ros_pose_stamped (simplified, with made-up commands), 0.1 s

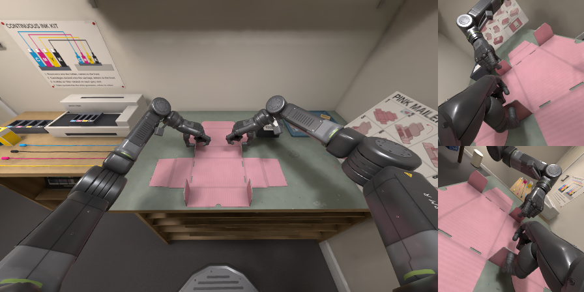R 593 -93 57, 1 14 -99, 1 99 14, 17, tips 16 27 103, 17 74 107, 6 44 75, -10 40 66, -21 40 59. L 594 82 49, 0 -14 -99, 1 99 -14, 18, tips 16 -26 104, 17 -74 107, 6 -44 75, -10 -41 66, -22 -39 60. Base. Head -1 38. Camera 132 -2 509, 71 -1 -70, -1 -100 0
right_pose: {position: {x: 0.5930, y: -0.0928, z: 0.0566}, orientation: {x: 0.006, y: 0.997, z: 0.072, w: 0.004}}
right_gripper: {position: 0.0171}
right_thumb: {thumb_x: 0.0162, thumb_y: 0.0267, thumb_z: 0.1034}
right_index: {index_x: 0.0165, index_y: 0.0740, index_z: 0.1074}
right_middle: {middle_x: 0.0062, middle_y: 0.0436, middle_z: 0.0747}
right_ring: {ring_x: -0.0102, ring_y: 0.0399, ring_z: 0.0657}
right_little: {little_x: -0.0213, little_y: 0.0395, little_z: 0.0593}
left_pose: {position: {x: 0.5941, y: 0.0815, z: 0.0492}, orientation: {x: -0.004, y: -0.998, z: 0.070, w: 0.001}}
left_gripper: {position: 0.0178}
left_thumb: {thumb_x: 0.0163, thumb_y: -0.0260, thumb_z: 0.1040}
left_index: {index_x: 0.0165, index_y: -0.0740, index_z: 0.1073}
left_middle: {middle_x: 0.0060, middle_y: -0.0436, middle_z: 0.0748}
left_ring: {ring_x: -0.0098, ring_y: -0.0407, ring_z: 0.0657}
left_little: {little_x: -0.0217, little_y: -0.0395, little_z: 0.0596}
base: {forward: 0.0000, left: 0.0000, turn_left: 0.000}
head: {pan: -0.014, tilt: 0.667}

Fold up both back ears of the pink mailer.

right_pose: {position: {x: 0.5962, y: -0.0743, z: 0.0422}, orientation: {x: 0.007, y: 0.993, z: 0.120, w: -0.002}}
right_gripper: {position: 0.0244}
right_thumb: {thumb_x: 0.0172, thumb_y: 0.0187, thumb_z: 0.1074}
right_index: {index_x: 0.0166, index_y: 0.0740, index_z: 0.1082}
right_middle: {middle_x: 0.0063, middle_y: 0.0436, middle_z: 0.0748}
right_ring: {ring_x: -0.0104, ring_y: 0.0399, ring_z: 0.0649}
right_little: {little_x: -0.0208, little_y: 0.0395, little_z: 0.0594}
left_pose: {position: {x: 0.5979, y: 0.0629, z: 0.0418}, orientation: {x: -0.004, y: -0.993, z: 0.117, w: 0.004}}
left_gripper: {position: 0.0231}
left_thumb: {thumb_x: 0.0172, thumb_y: -0.0200, thumb_z: 0.1070}
left_middle: {middle_x: 0.0060, middle_y: -0.0436, middle_z: 0.0749}
left_ring: {ring_x: -0.0098, ring_y: -0.0408, ring_z: 0.0656}
left_little: {little_x: -0.0216, little_y: -0.0395, little_z: 0.0597}
base: {forward: 0.0003, left: 0.0000, turn_left: 0.000}
head: {pan: -0.016, tilt: 0.667}
